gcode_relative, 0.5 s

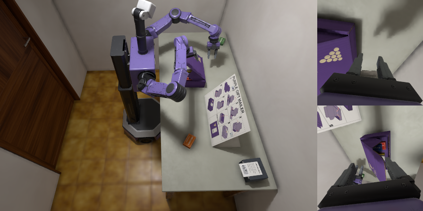R 379 -57 281, 42 19 -89, -91 12 -41, 86. L 603 128 132, 3 -35 -94, 99 -11 8, 42. Base. Camera 122 -993 1193, 2 53 -85, 100 -5 -1

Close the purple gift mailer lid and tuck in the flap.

T1 G91 G1 X-14.6 Y41.3 Z17.2 A0.9 B-3.8 C-19.2 S86.2
T2 G91 G1 X-11.8 Y-60.0 Z-39.3 A1.0 B0.2 C1.2 S42.3
